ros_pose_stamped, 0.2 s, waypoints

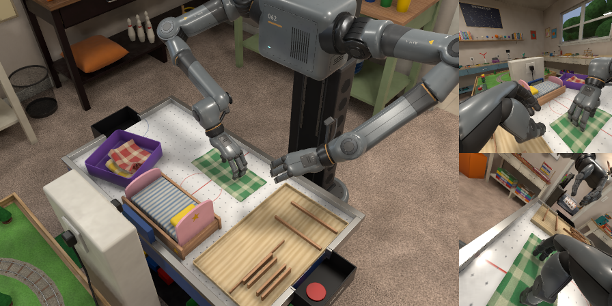R 419 11 25, -1 0 -100, 6 100 0, 72, tips 16 2 124, 28 90 125, 6 91 125, -17 91 121. L 435 231 177, -1 -59 -81, -93 30 -21, 24, tips 17 -26 124, 25 -67 125, 6 -67 124, -14 -67 121. Base. Camera 1136 751 1070, -50 -52 -69, -70 72 -4
right_pose: {position: {x: 0.4187, y: 0.0109, z: 0.0255}, orientation: {x: -0.030, y: -1.000, z: 0.000, w: 0.006}}
right_gripper: {position: 0.0720}
right_thumb: {thumb_x: 0.0164, thumb_y: 0.0023, thumb_z: 0.1239}
right_index: {index_x: 0.0275, index_y: 0.0905, index_z: 0.1252}
right_middle: {middle_x: 0.0056, middle_y: 0.0910, middle_z: 0.1247}
right_ring: {ring_x: -0.0166, ring_y: 0.0912, ring_z: 0.1212}
left_pose: {position: {x: 0.4355, y: 0.2315, z: 0.1767}, orientation: {x: 0.534, y: -0.787, z: 0.252, w: 0.178}}
left_gripper: {position: 0.0242}
left_thumb: {thumb_x: 0.0173, thumb_y: -0.0265, thumb_z: 0.1238}
left_index: {index_x: 0.0253, index_y: -0.0670, index_z: 0.1245}
left_middle: {middle_x: 0.0056, middle_y: -0.0673, middle_z: 0.1245}
left_ring: {ring_x: -0.0144, ring_y: -0.0669, ring_z: 0.1212}
base: {forward: 0.0000, left: 0.0000, turn_left: 0.000}

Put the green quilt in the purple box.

right_pose: {position: {x: 0.4188, y: 0.0110, z: 0.0214}, orientation: {x: -0.030, y: -1.000, z: 0.000, w: 0.006}}
right_gripper: {position: 0.0721}
right_thumb: {thumb_x: 0.0166, thumb_y: 0.0019, thumb_z: 0.1238}
right_index: {index_x: 0.0272, index_y: 0.0907, index_z: 0.1252}
right_middle: {middle_x: 0.0056, middle_y: 0.0912, middle_z: 0.1247}
right_ring: {ring_x: -0.0162, ring_y: 0.0907, ring_z: 0.1212}
left_gripper: {position: 0.0239}
left_thumb: {thumb_x: 0.0172, thumb_y: -0.0266, thumb_z: 0.1238}
left_index: {index_x: 0.0251, index_y: -0.0675, index_z: 0.1248}
left_middle: {middle_x: 0.0056, middle_y: -0.0672, middle_z: 0.1244}
left_ring: {ring_x: -0.0148, ring_y: -0.0670, ring_z: 0.1213}
base: {forward: -0.0001, left: 0.0000, turn_left: 0.000}
